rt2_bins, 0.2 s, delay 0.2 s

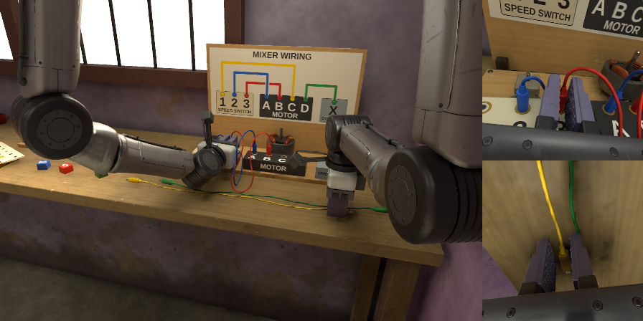R 267 -146 15, 1 0 -100, 98 18 1, 20. L 380 165 71, 100 4 0, 4 -100 0, 11. Base. Camera -390 -216 421, 82 37 -43, 42 -91 0

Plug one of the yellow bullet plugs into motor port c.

0 128 128 128 128 128 128 255 127 128 127 128 129 128 254 128 128 128
